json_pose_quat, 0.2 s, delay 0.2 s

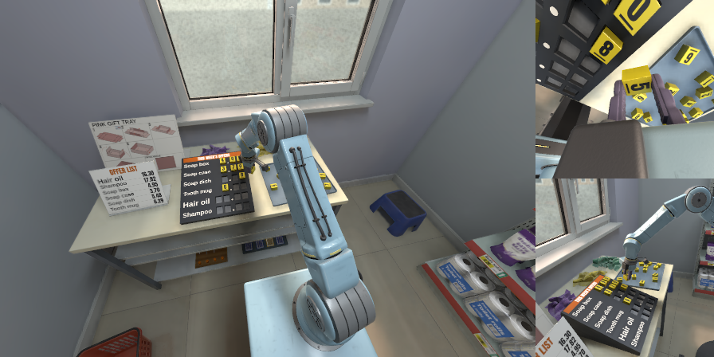R 657 124 120, 13 0 -99, 82 -56 11, 32. Camera 18 168 732, 67 -14 -73, -21 -98 0
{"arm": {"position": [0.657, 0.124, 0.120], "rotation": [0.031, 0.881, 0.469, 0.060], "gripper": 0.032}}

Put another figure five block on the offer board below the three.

{"arm": {"position": [0.649, 0.192, 0.123], "rotation": [0.056, 0.798, 0.595, 0.081], "gripper": 0.001}}
